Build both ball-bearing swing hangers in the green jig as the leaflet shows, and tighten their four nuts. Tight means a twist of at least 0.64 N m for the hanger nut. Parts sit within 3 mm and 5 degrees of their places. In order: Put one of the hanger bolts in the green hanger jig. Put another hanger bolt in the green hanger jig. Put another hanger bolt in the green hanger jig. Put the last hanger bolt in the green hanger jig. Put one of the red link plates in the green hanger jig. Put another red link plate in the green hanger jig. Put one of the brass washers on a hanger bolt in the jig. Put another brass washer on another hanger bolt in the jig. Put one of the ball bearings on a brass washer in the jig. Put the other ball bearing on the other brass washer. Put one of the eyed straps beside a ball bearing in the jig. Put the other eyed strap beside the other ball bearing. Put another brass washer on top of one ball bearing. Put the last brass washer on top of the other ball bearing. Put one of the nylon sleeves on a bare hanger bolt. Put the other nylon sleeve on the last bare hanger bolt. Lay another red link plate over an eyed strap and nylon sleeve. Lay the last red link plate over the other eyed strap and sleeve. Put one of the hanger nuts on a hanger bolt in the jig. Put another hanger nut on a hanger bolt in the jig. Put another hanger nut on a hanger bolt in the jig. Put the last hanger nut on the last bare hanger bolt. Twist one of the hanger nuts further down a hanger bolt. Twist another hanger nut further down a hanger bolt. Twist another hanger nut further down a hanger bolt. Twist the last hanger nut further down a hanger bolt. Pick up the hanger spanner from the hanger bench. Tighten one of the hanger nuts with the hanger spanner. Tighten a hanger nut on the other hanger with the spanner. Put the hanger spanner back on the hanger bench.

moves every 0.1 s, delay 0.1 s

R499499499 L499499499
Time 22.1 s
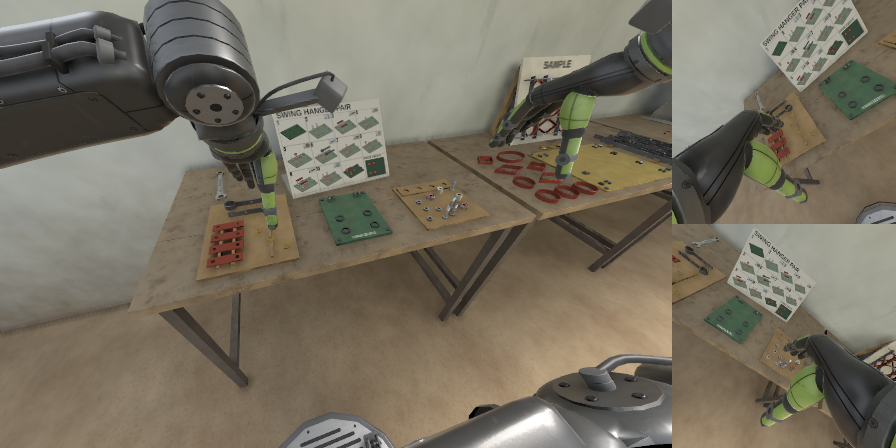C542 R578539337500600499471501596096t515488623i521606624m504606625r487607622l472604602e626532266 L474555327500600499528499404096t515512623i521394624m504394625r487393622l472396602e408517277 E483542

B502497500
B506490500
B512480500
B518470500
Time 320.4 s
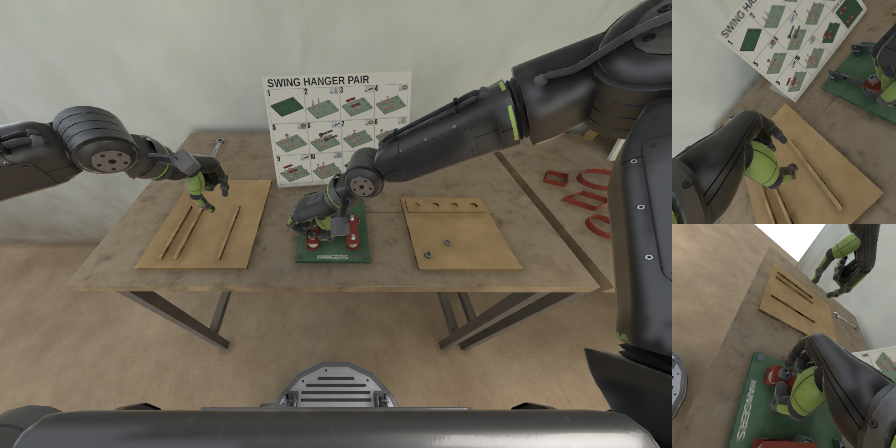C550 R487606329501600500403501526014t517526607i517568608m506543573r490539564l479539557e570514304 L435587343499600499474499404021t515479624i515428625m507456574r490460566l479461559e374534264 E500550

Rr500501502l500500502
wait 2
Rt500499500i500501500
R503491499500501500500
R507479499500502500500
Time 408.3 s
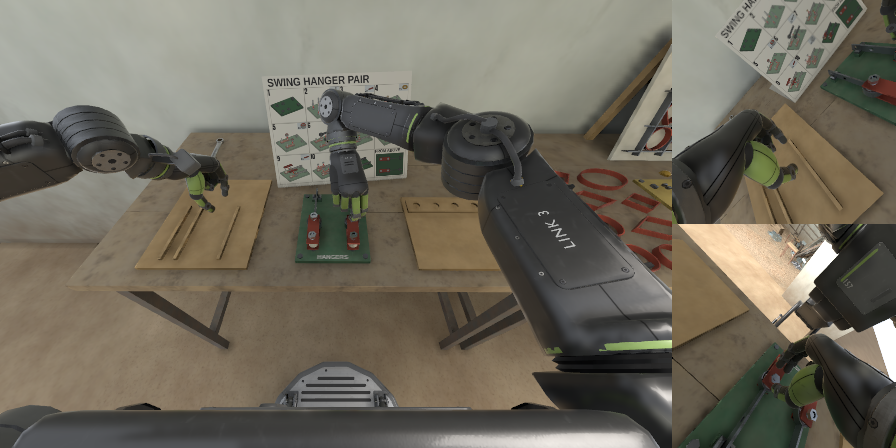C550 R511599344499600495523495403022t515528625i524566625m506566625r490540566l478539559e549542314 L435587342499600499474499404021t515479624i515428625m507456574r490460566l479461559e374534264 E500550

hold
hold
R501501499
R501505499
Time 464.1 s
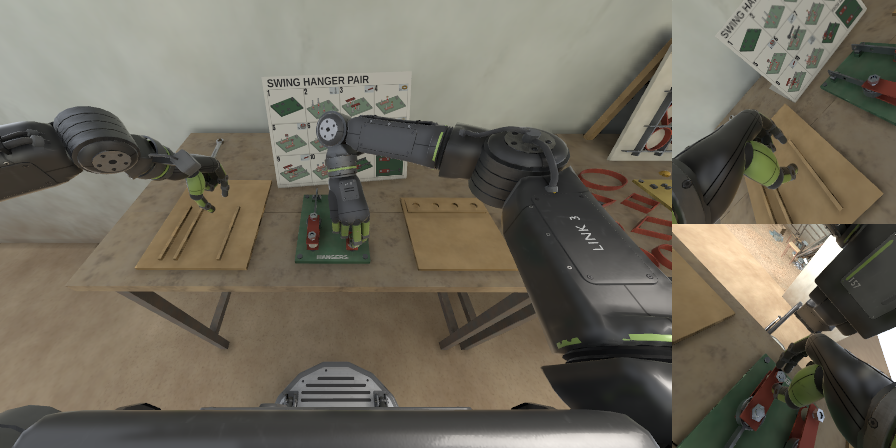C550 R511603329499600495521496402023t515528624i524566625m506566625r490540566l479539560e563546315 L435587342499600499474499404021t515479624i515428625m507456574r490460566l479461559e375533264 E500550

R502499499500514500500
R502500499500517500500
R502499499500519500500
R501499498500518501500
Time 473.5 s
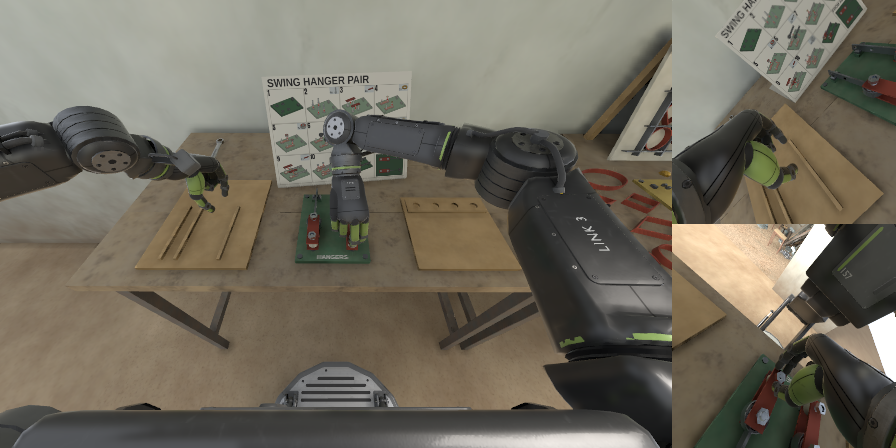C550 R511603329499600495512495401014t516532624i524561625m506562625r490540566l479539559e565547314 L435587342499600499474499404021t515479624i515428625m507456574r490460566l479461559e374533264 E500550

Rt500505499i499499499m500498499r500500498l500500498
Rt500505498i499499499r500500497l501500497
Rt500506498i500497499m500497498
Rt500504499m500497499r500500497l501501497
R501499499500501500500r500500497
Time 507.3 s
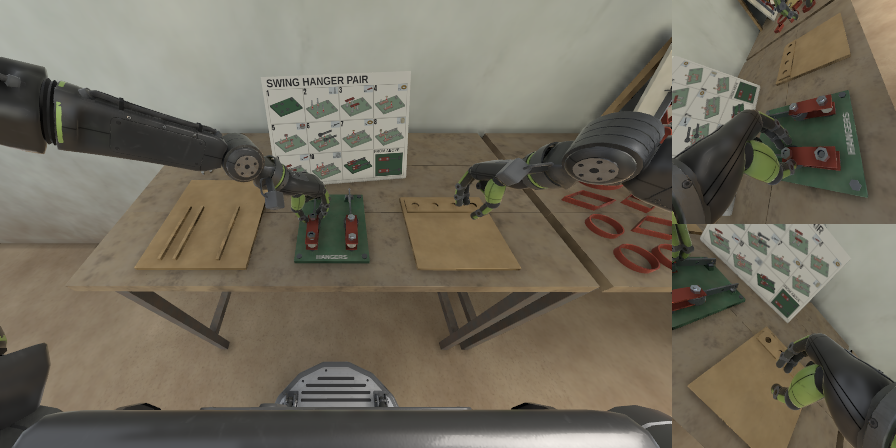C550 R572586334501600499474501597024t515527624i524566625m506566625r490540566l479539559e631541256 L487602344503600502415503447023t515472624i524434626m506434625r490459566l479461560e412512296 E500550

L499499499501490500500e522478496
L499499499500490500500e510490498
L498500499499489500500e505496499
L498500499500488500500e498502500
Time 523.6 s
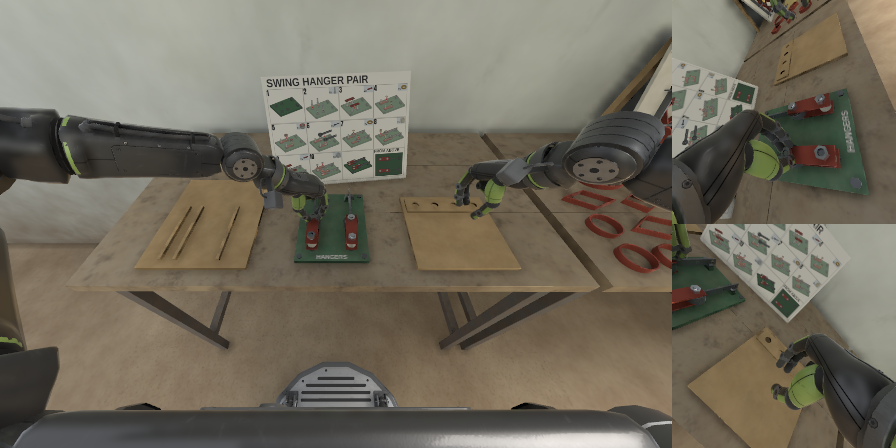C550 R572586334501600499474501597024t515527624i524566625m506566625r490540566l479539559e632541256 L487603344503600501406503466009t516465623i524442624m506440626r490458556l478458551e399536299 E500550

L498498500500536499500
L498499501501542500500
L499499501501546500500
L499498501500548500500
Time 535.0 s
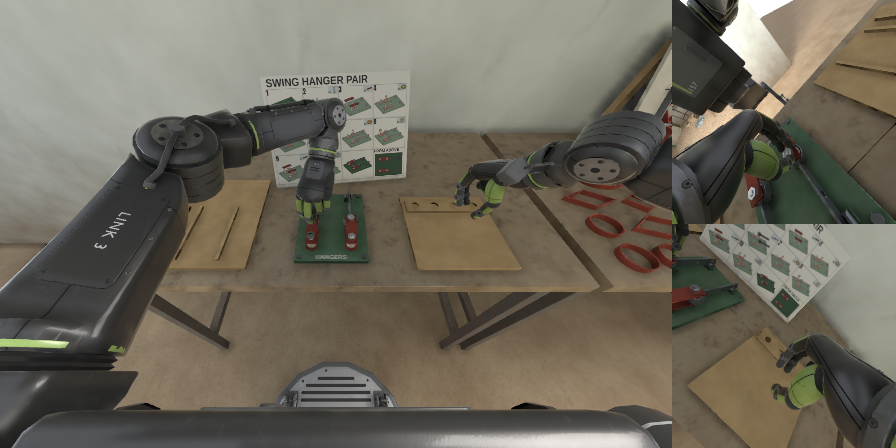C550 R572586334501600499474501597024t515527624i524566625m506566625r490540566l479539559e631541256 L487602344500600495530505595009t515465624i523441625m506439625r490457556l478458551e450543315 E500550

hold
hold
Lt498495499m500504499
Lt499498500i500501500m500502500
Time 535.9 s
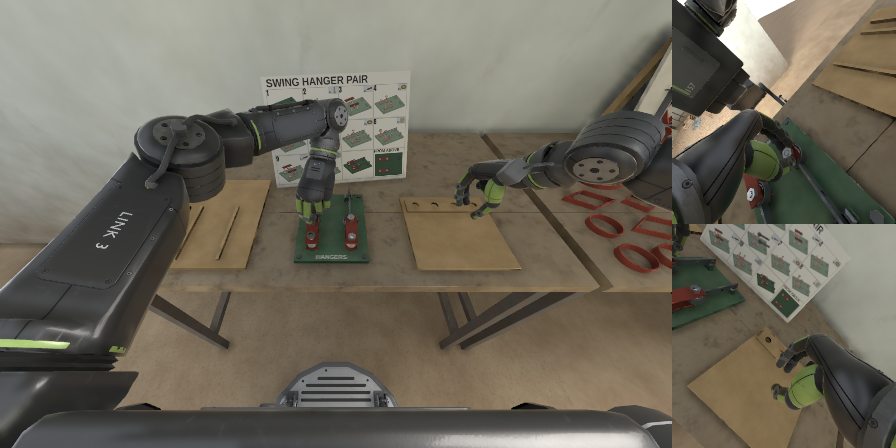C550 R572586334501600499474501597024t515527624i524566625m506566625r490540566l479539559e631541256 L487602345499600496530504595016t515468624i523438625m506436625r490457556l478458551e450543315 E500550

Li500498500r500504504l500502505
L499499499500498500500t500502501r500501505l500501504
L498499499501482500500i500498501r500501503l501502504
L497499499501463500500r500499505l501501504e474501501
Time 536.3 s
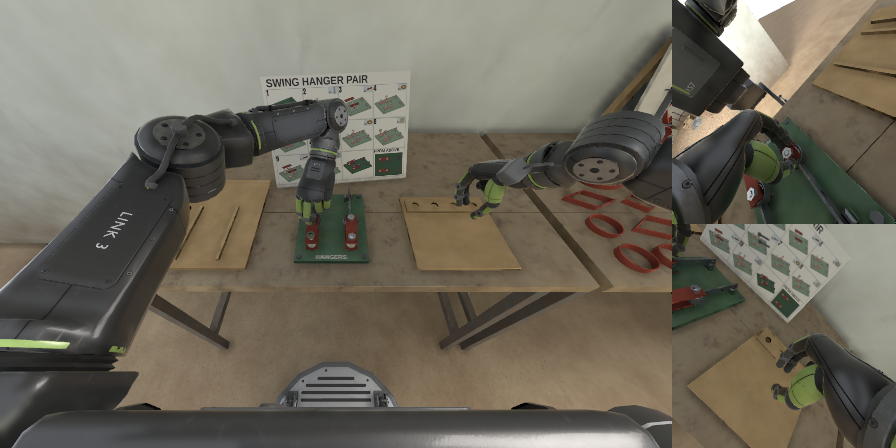C550 R572586334501600499474501597024t515527624i524566625m506566625r490540566l479539559e631541256 L487602345499600496526504597021t515471624i523436625m506434625r490459560l478460554e448543315 E500550

L496499498500453500500t500501500l501501504
L497499498500451500500e455498496
L498499497500452499500r500500502
L499498497500452499500l500500501
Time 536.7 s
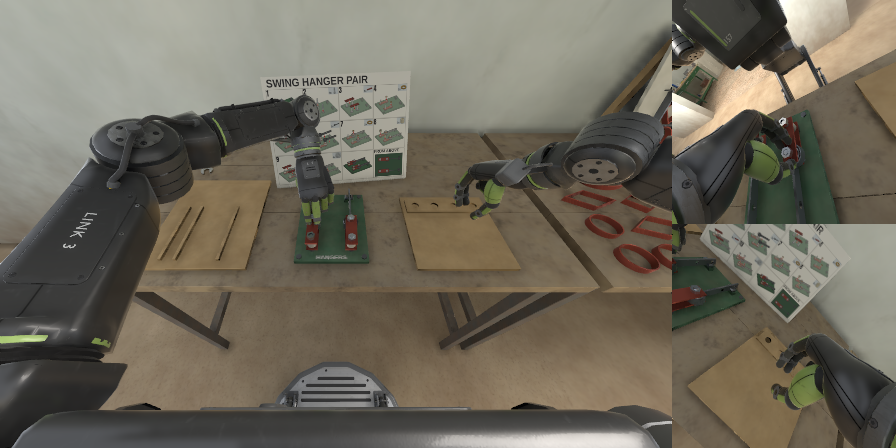C550 R572586334501600499474501597024t515527624i524566625m506566625r490540566l479539559e631541256 L486602344501600497451503587023t515472624i523434626m506434625r490459564l479461559e429542313 E500550

L500498497500452499500r500501501
L499499497500451499500r500501501
L499499497500451499500
L500498498501451499500e465480478
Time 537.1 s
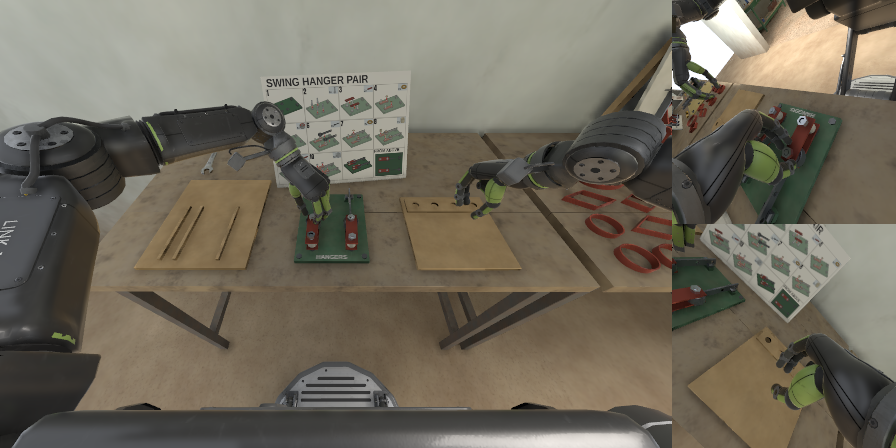C550 R572586334501600499474501597024t515527624i524566625m506566625r490540566l479539559e631541256 L486602344502600498405503532023t515472624i523434626m506434626r490460566l479461559e409540305 E500550

L501498498501453499500
L501499497501455499500e490460482
L500499497500466499500
L500498498500481499500
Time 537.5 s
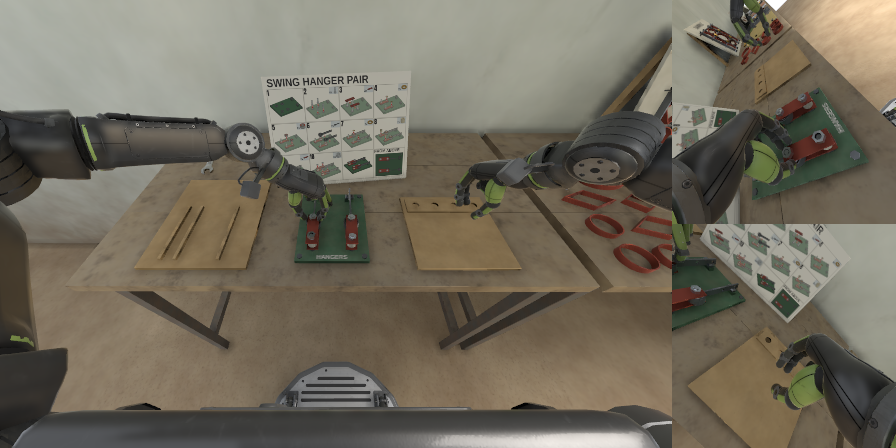C550 R572586334501600499474501597024t515527624i524566625m506566625r490540566l479539559e631541256 L487602344503600501405503470023t515472624i523434626m506434625r490460566l479461559e404525298 E500550

L500499499500489500500
L499500499500490500500
L499499499500490500500
L500499498501491500500e519474497
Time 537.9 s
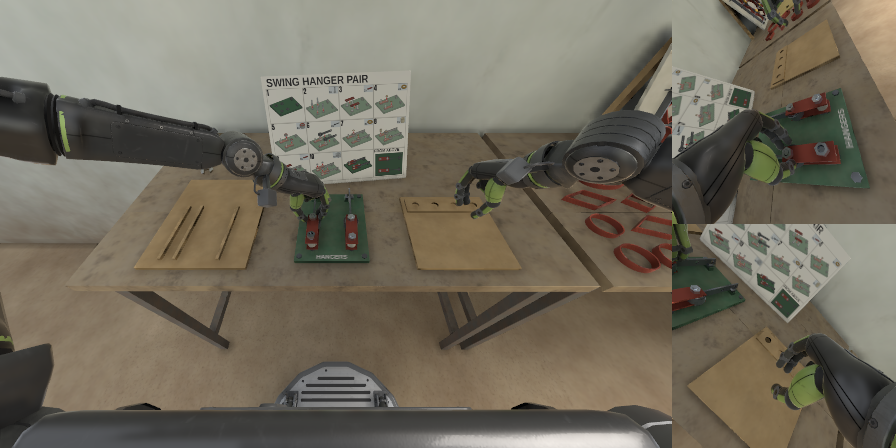C550 R572586334501600499474501597024t515527624i524566625m506566625r490540566l479539559e631541256 L486602343503600501410503456023t515472624i523434626m506434625r490460566l479461559e408517297 E500550

L500499498501491500500
L499499499500490500500e522477497
L499500499500490501500e518483497
L499499499500491501500e511490498
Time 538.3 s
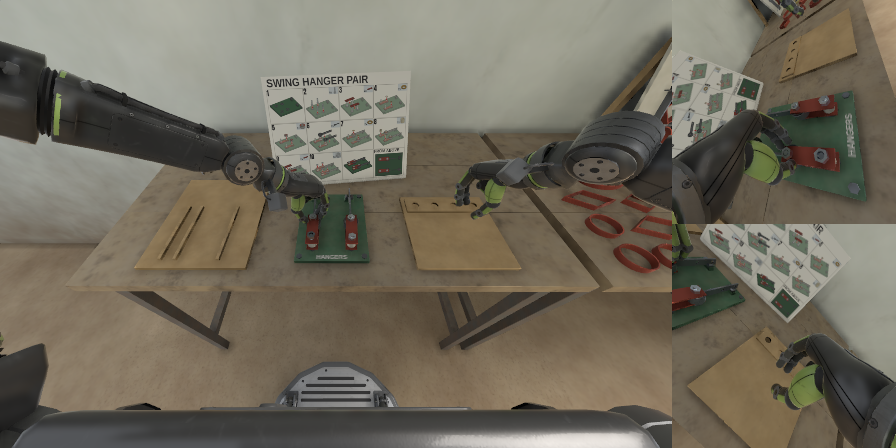C550 R572586334501600499474501597024t515527624i524566625m506566625r490540566l479539559e631541256 L486603343502600502418503442023t515472624i523434626m506434625r490460566l479461559e416507295 E500550

L499499499500490500500e506494499
L499500499500488500500
L499499499500488500500
L499499500501487499500
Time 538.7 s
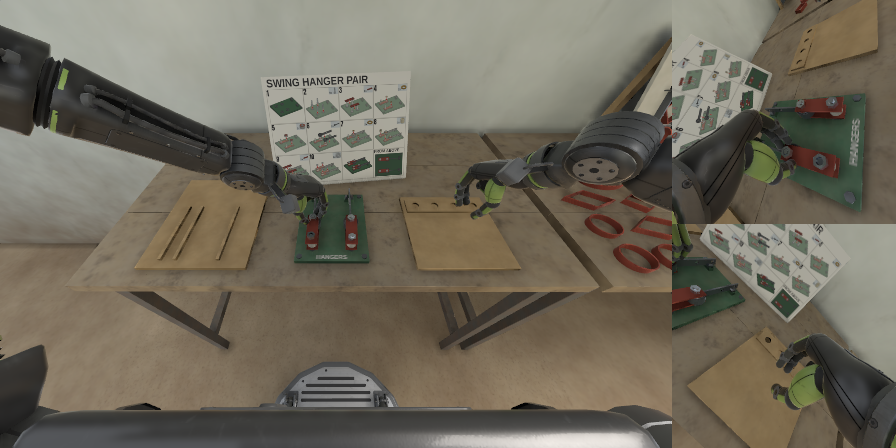C550 R572586334501600499474501597024t515527624i524566625m506566625r490540566l479539559e631541256 L486603343501600502427502432023t515472624i523434626m506434626r490460566l479461559e416507295 E500550

L499499500501488499500
L499499500500488500500
L499499499500488500500
L500499499500487500500
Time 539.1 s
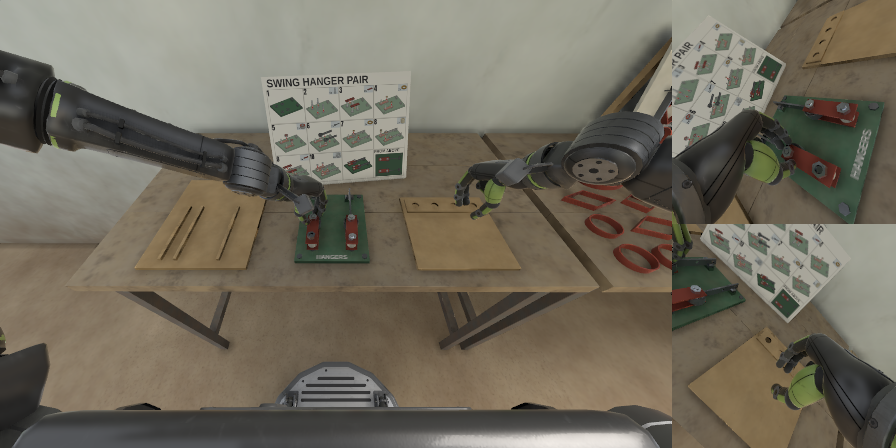C550 R572586334501600499474501597024t515527624i524566625m506566625r490540566l479539559e631541256 L486603343501600503443503418023t515472624i523434626m506434626r490460566l479461559e412513297 E500550

L499499500500477500500
L499500500500463500500e514512514
L500500500501455500500
L501499500501452500500
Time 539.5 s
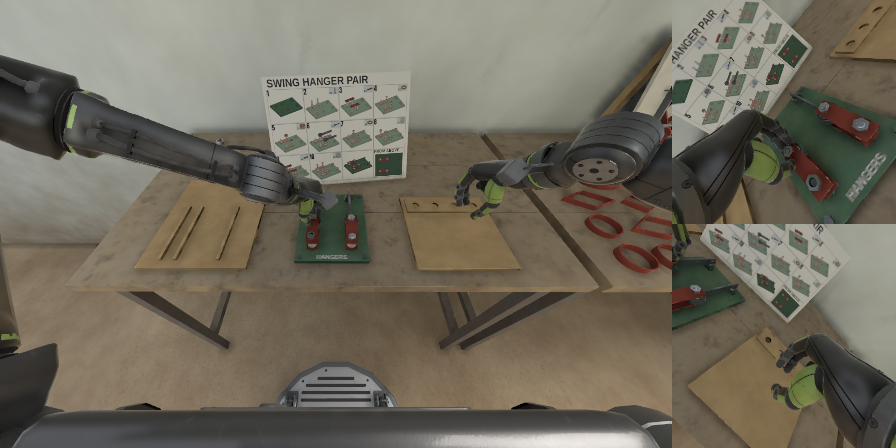C550 R572586334501600499474501597024t515527624i524566625m506566625r490540566l479539559e632541256 L487603344500600504489504401023t515472624i523434626m506434626r490460566l479461559e418516302 E500550

L501499500500452500500e546501515
L500500500500452501500e542510515
L500499501500452501500e532528518
L499500500500452500500
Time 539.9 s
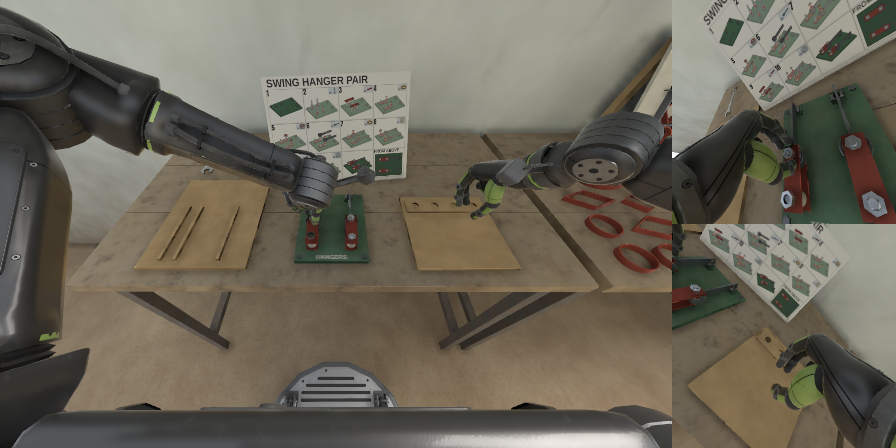C550 R572586334501600499474501597024t515527624i524566625m506566625r490540566l479539559e631541256 L487602345497600504558505418023t515472624i523434626m506434626r490460566l479461559e434522309 E500550

L498500499500466500500
L500499499500486500500
hold
hold
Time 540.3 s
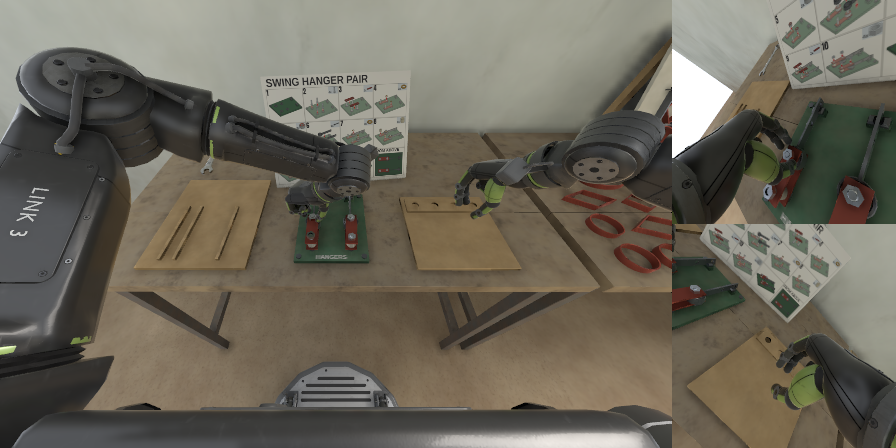C550 R572586334501600499474501597024t515527624i524566625m506566625r490540566l479539559e631541256 L487602344496600503580505440023t515472624i523434626m506434626r490460566l479461559e440526311 E500550

hold
hold
L499500499
hold
hold
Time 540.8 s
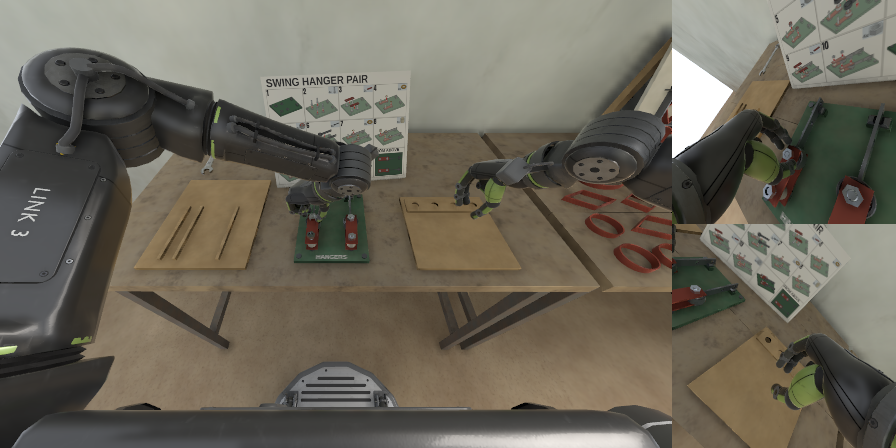C550 R572586334501600499474501597024t515527624i524566625m506566625r490540566l479539559e631541256 L487603344496600503580505440023t515472624i523434626m506434626r490460566l479461559e440526311 E500550

L499499499500505500500
L499499499500511500500
L499499498500516500500
L499499498500520500500
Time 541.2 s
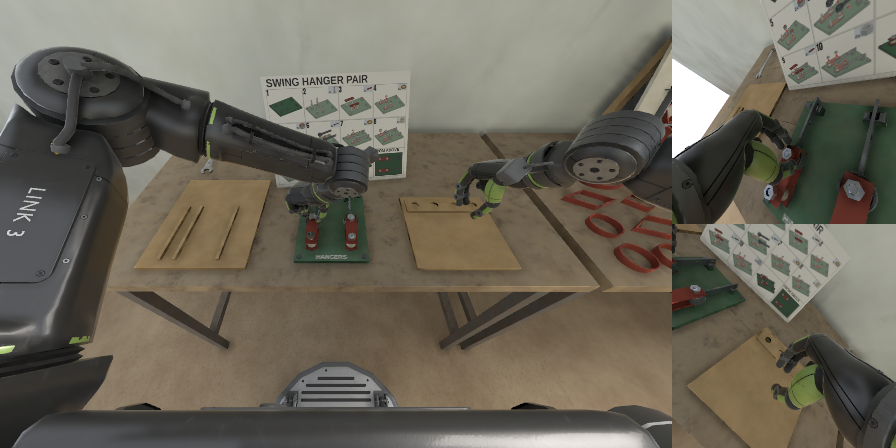C550 R572586334501600499474501597024t515527624i524566625m506566625r490540566l479539559e631541256 L487603344496600503570505429023t515472624i523434626m506434626r490460566l479461559e437525310 E500550

L500499498500524500500
L500499498500526500500
L499499498500524500500
L499499498500521499500
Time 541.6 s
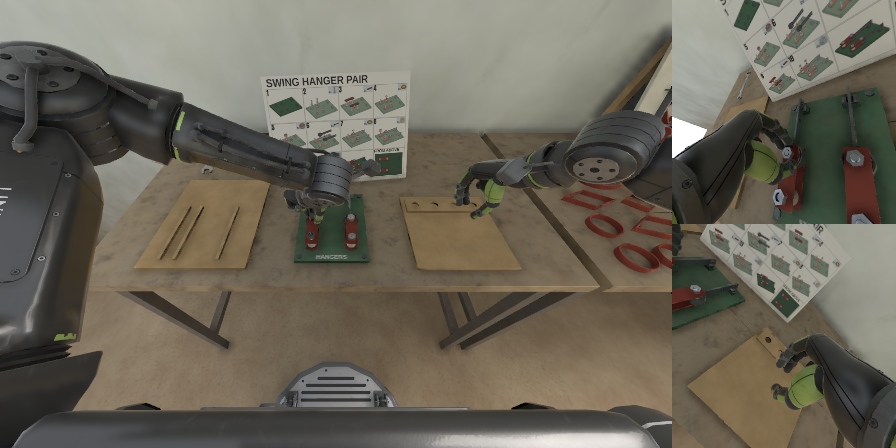C550 R572586334501600499474501597024t515527624i524566625m506566625r490540566l479539559e631541256 L487603344497600504543505410022t515472624i523434626m506434626r490460566l479461559e428524309 E500550

L500499499500516499500
L500499499500510500500t500496501i500506500m500505500e492497497
L499499499500505500500t500496500
Lt500495500i500506500m500505500
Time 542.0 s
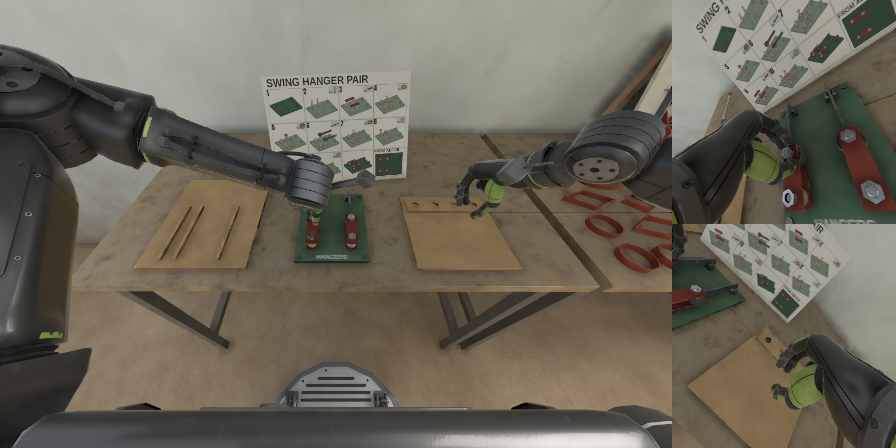C550 R572586334501600499474501597024t515527624i524566625m506566625r490540566l479539559e631541256 L488603344498600504523504403017t515470625i524438626m506437626r490460566l479461559e424523307 E500550

Lt500497499i500501499m500501499
Lt500494498i500503498m500502498r500500498l500500499
Lt500494498m500503498r500500497l501500497
L499499499500503500500t500494498i499504499m500504499
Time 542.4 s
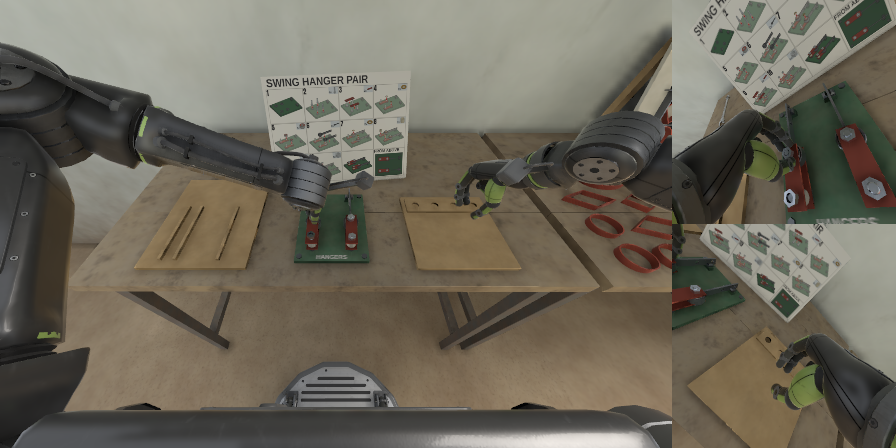C550 R572586334501600499474501597024t515527624i524566625m506566625r490540566l479539559e631541256 L487603344498600504523504403012t515467624i524440625m506439625r490460564l479461558e423523307 E500550

L499499499500519500500r500500497
L499499498500535500500r500500497l501500497e467501488
L498499498500542499500t500494499
L498499498500544499500i500504499r500500497e465502483
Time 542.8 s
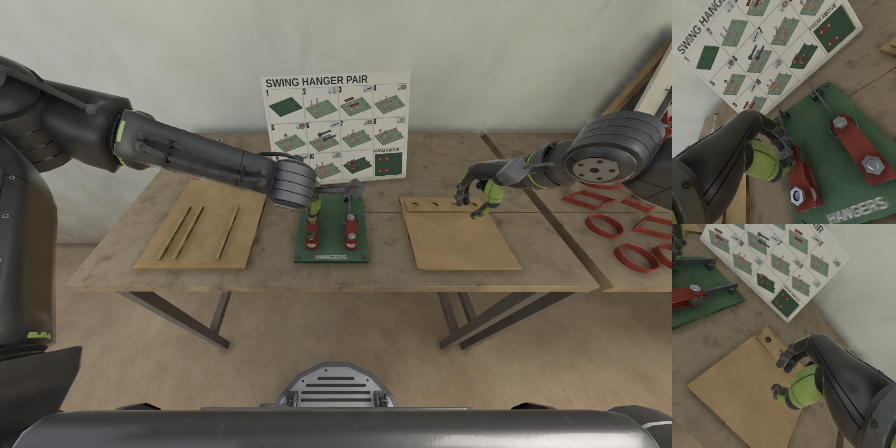C550 R572586334501600499474501597024t515527624i524566625m506566625r490540566l479539559e631541256 L487603344500600503480503402011t516466624i523440625m506439625r490460561l480461555e412524303 E500550

L498499498500543500500r500500497l500500498
L498500497499541500500e486491487
L498500498499535499500e497486491
L499499499500527499500m500505498r499499498l500499499
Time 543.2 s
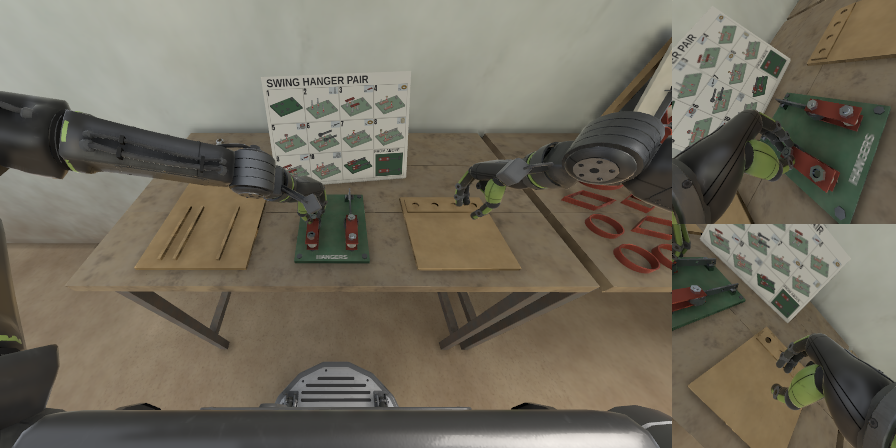C550 R572586334501600499474501597024t515527624i524566625m506566625r490540566l479539559e631541256 L487603343501600502432502427010t516465624i524440625m506439625r491460558l479461553e405521297 E500550

L499499500501522499500e490514500
L498499500500523500500e483534503
L497499500500527500500r500499499l500499499e483547505
L498499500500530500500e489550506
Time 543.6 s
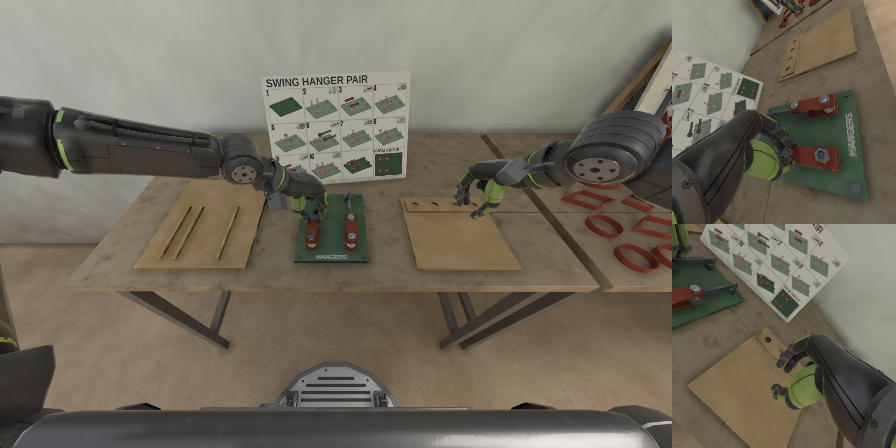C550 R572586334501600499474501597024t515527624i524566625m506566625r490540566l479539559e631541256 L487603344503600501408503461010t516466624i524441625m506439625r490459557l479460552e400533298 E500550

L498499500500533500500
L498499499500538500500m500504498r500498499l500499499
L498498499500542499500
L499499500500544499500
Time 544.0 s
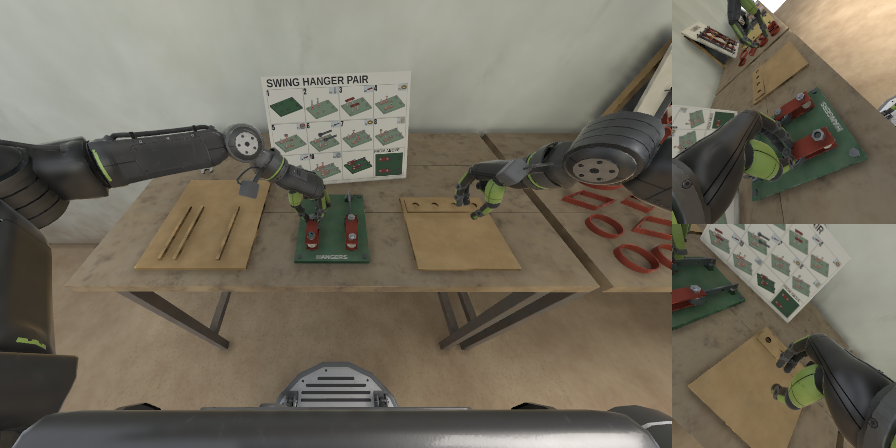C550 R572586334501600499474501597024t515527624i524566625m506566625r490540566l479539559e631541256 L486603344503600499400503507010t516466624i524441625m506439625r490458556l478459551e403548303 E500550

L499499500501545500500
L499498500501545500500e543505521
L499498500500544500500
L499499500500544501500e549496516
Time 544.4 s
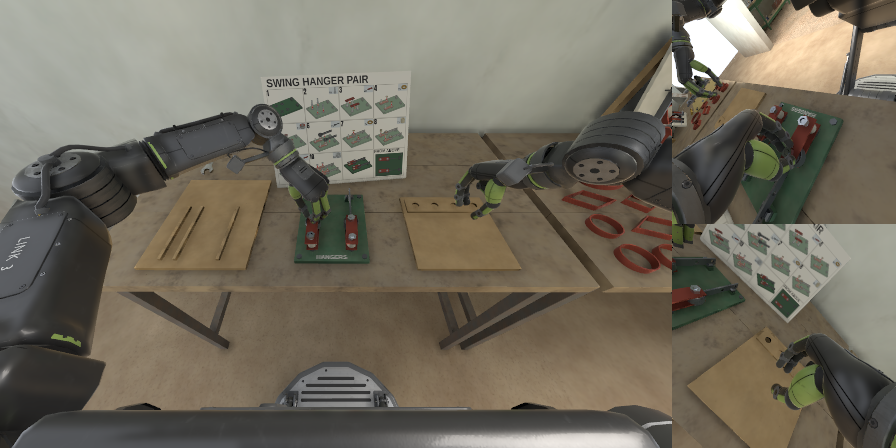C550 R572586334501600499474501597024t515527624i524566625m506566625r490540566l479539559e631541255 L486603344503600497432505573010t516466624i524441625m505439625r490457556l478458551e421552311 E500550

L499499500500544501500
L499498501501544501500t498494498i499502499m501503499e549494508
L499499500501544501500
L500499500501545501500e543486501
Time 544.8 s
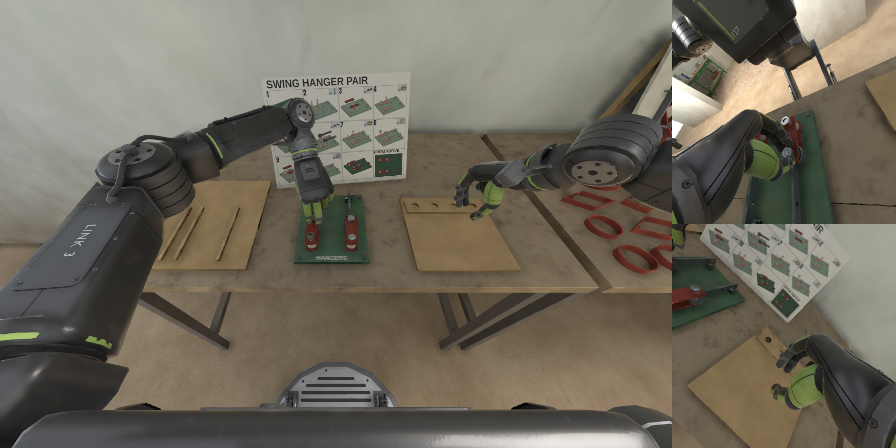C550 R572586334501600499474501597024t515527624i524566625m506566625r490540566l479539559e631541255 L486603344501600496492504600011t516466624i524441625m506439625r490457556l478458551e440550315 E500550

L500498500500541501500e539476498
L499498500500524501500t499494498i500502500m500505498
hold
Lt498497499i500501500r500500501l501500501
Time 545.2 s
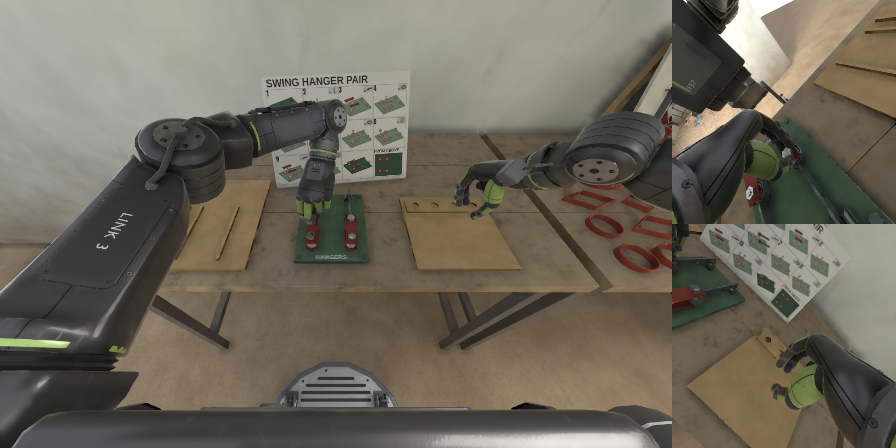C550 R572586334501600499474501597024t515527624i524566625m506566625r490540566l479539559e631541256 L486603345499600495530505595010t516465624i524442625m507438625r490457556l478458551e450544315 E500550

Lr500501502l501500502
Lt499498499m500503499r500500501l500500501
Lt500499500m500501500r500500499
Lt500501500i500498500m500498500l500500499
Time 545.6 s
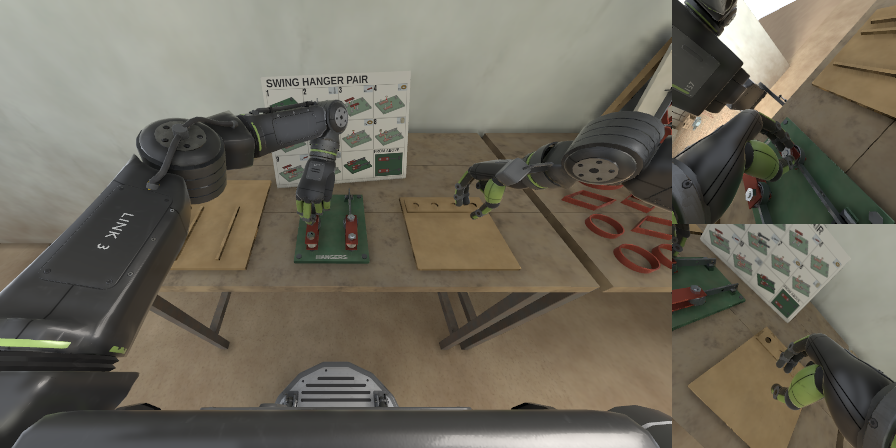C550 R572586334501600499474501597024t515527624i524566625m506566625r490540566l479539559e631541256 L486603345498600496529505595010t515466624i524442625m507439625r490458557l478458552e450544315 E500550

Lt500503500i500496500m500496500l500500499
Lt500504500i500495500m500496500
Lm500497500
Lt500503500i500496500m500499500r500501502l501501503
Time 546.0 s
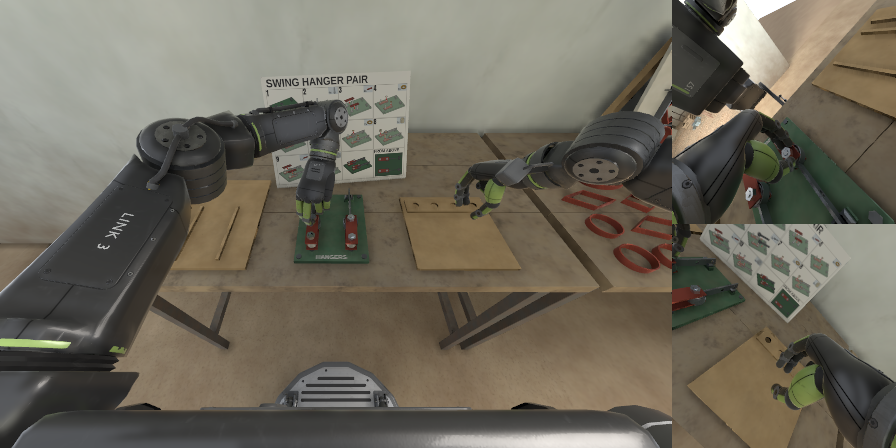C550 R572586334501600499474501597024t515527624i524566625m506566625r490540566l479539559e631541256 L486603345498600496529505595019t515470624i524437625m507434626r490457556l478458551e450544315 E500550

Lr500502506
L499499499500496500500i500498501r500502507l501502506
L498498499501478500500t500501501r500501503l500501504
L497498498501461500500r500500502l500500503e471498500
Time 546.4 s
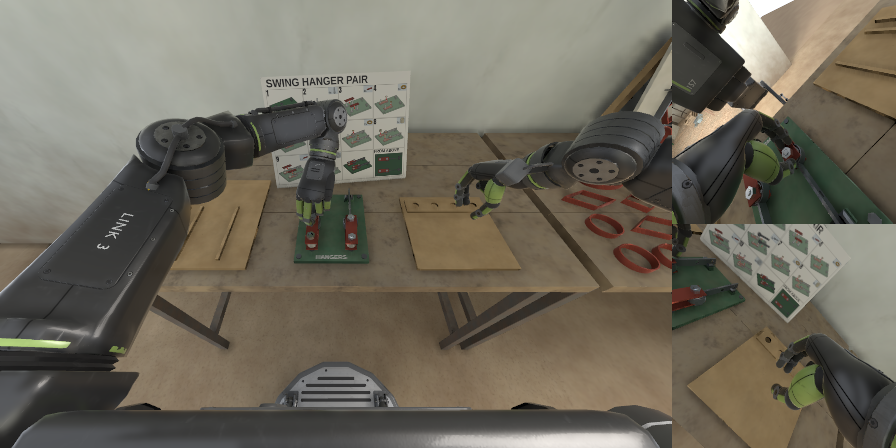C550 R572586334501600499474501597024t515527624i524566625m506566625r490540566l479539559e631541256 L486602345499600496508504600022t515472624i524434626m507434625r490460562l478460557e447544315 E500550

L496499498500453499500r500500502l500500502
L497499498500451499500r500500504
L499498497500451499500r500500502l500500502
L499498497500451499500r500500502l500500501
